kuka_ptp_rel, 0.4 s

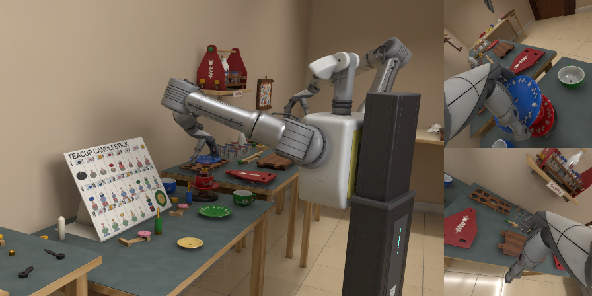R joints 7 145 -31 107 -22 29 156, 503 -487 331, 0 0 -100, 100 0 0, 104, tips 9 -10 133, 25 112 135, 7 113 135, -11 113 131. L joints 100 43 -92 90 133 -45 -40, 644 -18 165, -4 -4 -100, 1 100 -4, 104, tips 8 17 129, 25 -120 130, 7 -124 127, -11 -121 127. Torso joints 558. Base. Camera -585 1363 570, 63 -76 -19, -76 -65 5

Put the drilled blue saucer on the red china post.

L: PTP_REL {A1 -0.07, A2 0.20, A3 -0.04, A4 0.26, A5 -0.06, A6 0.09, A7 0.00}
L: SET_middle({middle_x -0.5, middle_y -1.1, middle_z -0.2})
